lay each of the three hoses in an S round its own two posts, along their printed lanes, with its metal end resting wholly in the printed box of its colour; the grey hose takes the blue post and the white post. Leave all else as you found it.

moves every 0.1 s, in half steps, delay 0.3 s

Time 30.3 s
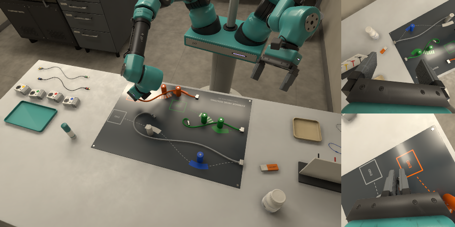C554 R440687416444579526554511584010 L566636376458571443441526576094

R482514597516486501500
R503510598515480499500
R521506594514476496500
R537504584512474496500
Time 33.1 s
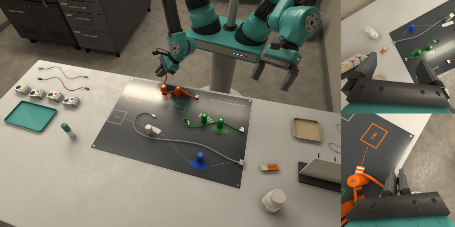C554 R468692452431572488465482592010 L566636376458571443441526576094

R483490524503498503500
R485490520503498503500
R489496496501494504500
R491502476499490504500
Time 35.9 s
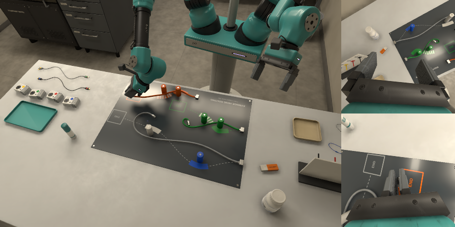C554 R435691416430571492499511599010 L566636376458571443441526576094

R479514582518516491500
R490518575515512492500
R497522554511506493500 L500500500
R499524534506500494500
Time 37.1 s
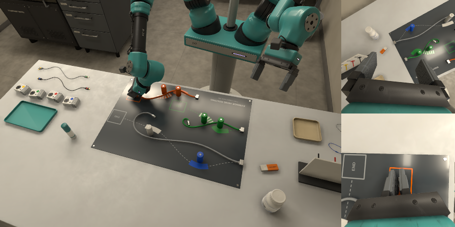C554 R435698428437577507511500599010 L566636376458571443441526576094

hold
hold
hold
hold
R500498500
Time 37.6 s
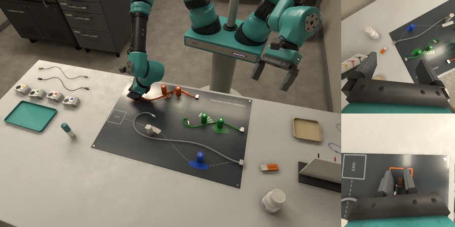C554 R435698429437577507511500599032 L566636376458571443441526576094

R500484500
R502466501500500500533
R504446499
R506434500
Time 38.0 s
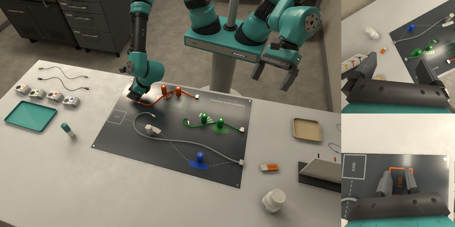C554 R435697429437577507511500599032 L566636376458571443441526576094

R509432499
R509442499
R504460499
R503480499
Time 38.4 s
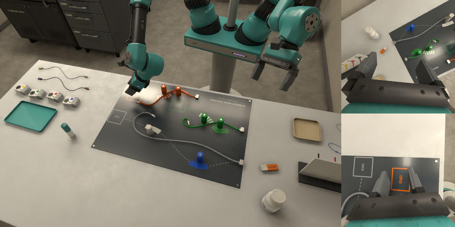C554 R436685429436577507511500599054 L566636376458571443441526576094

R503492499
hold
hold
R503512492499508497467
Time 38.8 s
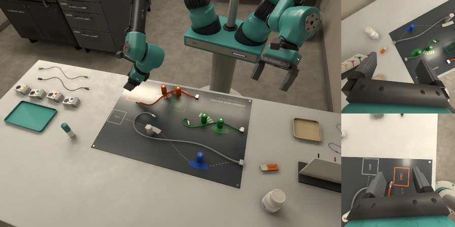C554 R437677428437577507511500599065 L566636376458571443441526576094

R505528485499516497500
R507542479499522497500
R511548474499528496500
R512552470500530494500
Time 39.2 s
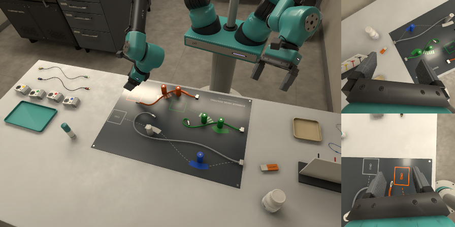C554 R437679427438578509515501599056 L566636376458571443441526576094

R510550472497528495500
R508544477497522497500
R506534483499516497500
R503524491501510498500
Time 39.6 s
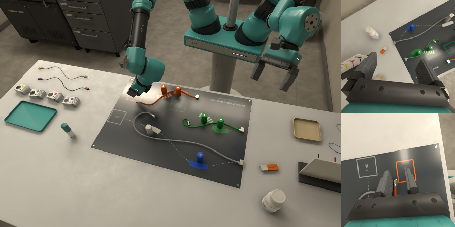C554 R440690421444580521535500594032 L566636376458571443441526576094

R501518498
R500510500
R500506500
hold
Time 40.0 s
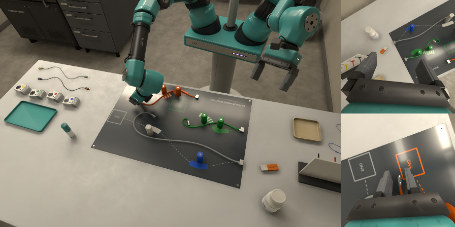C554 R441697418448581526545500589032 L566636376458571443441526576094

hold
R500498500500500500469
hold
R500500500
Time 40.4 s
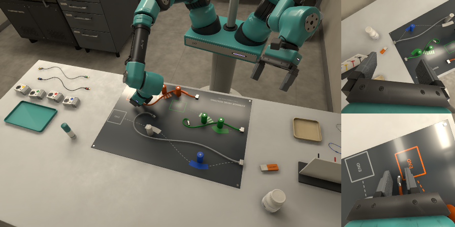C554 R441698418448581526545500589032 L566636376458571443441526576094

hold
hold
hold
hold
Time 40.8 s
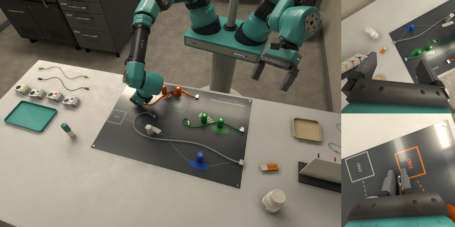C554 R441698418448581526545500589011 L566636376458571443441526576094

hold
R500488500497498501500
R498470499497494503500
R494448492493490508500
R489438488490486511500
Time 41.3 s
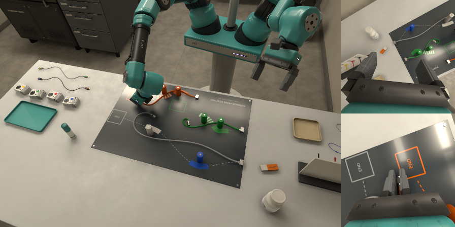C554 R441698418448581526545500590011 L566636376458571443441526576094

R480456504496484513500
R470490528504484514500
R468514559510484514500 L500500500
R474526582517484512500
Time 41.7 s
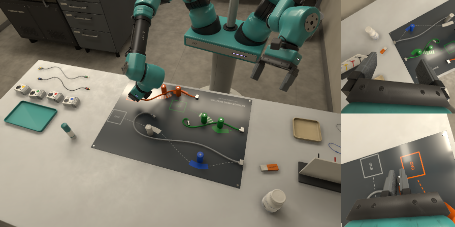C554 R439686417440579517536508593011 L566636376458571443441526576094

R488530593520484509500
R507526593519482506500
R529514590518478504500
R548506582516476501500
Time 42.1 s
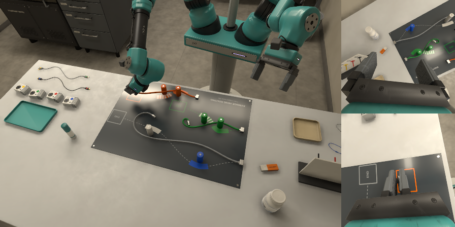C554 R433690431431571516524501597010 L566636376458571443441526576094

R564502568514474496500
R575502553512470496500
R587502536510468495500
R595504519511468493500
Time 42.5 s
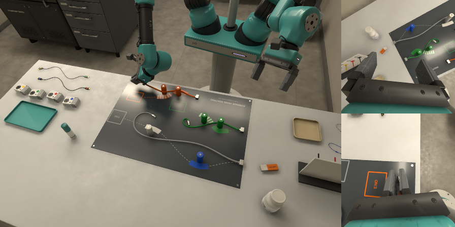C554 R441693450428568511506490599010 L566636376458571443441526576094

R600504498507470492500
R597504486504472493500
R561504489504480495500
R521502494501490496500
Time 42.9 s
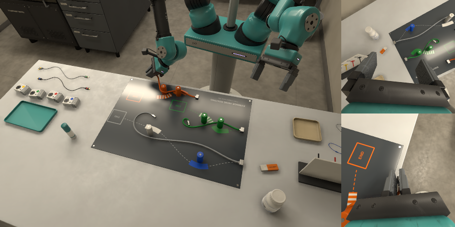C554 R461693456429571499482483597010 L566636376458571443441526576094

R503502499501496498500
hold
hold
R499500502503500499500
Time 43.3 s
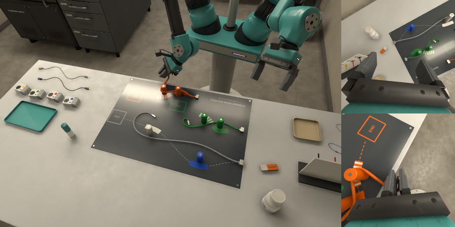C554 R472694453432573491470483594010 L566636376458571443441526576094

hold
hold
hold
hold
